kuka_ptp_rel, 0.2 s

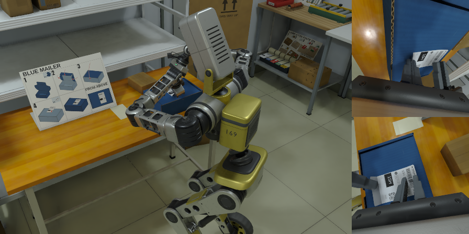R joints 61 78 -57 106 -74 67 -38, 452 -299 863, 30 49 -82, 87 -49 2, 15. L joints 76 -10 -78 89 -122 73 156, 372 -238 854, 24 -52 -82, 80 -37 47, 0. Torso joints 278. Base. Camera -417 1101 1792, 42 -70 -57, -86 -51 0

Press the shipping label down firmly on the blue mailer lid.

R: PTP_REL {A1 -1.31, A2 0.00, A3 -0.58, A4 -0.21, A5 -0.35, A6 -1.54, A7 -0.87}
L: PTP_REL {A1 -0.22, A2 0.20, A3 -0.01, A4 -0.02, A5 -0.10, A6 -0.38, A7 -0.15}
L: GRIP(12.0)
